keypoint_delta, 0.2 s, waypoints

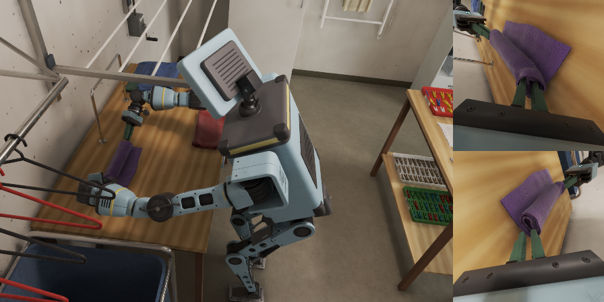R -415 1174 1307, -19 60 -78, -35 -78 -52, 12. L -452 1182 1018, 2 62 78, 18 77 -62, 11. Base. Camera 1994, 4 69 73, 100 -6 0

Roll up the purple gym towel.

R502498511 L500498488501504498499497503
